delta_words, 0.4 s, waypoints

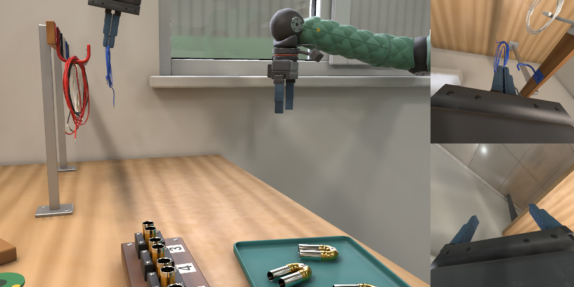R 184 92 1135, 0 100 0, -37 0 -93, 110. L -245 -66 1010, -21 96 16, -94 -16 -30, 1. Camera 244, 0 17 99, 100 -1 0

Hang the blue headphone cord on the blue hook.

R up 1 tipaway 0 L left 12 up 2 near 2 tipaway 0 close 1
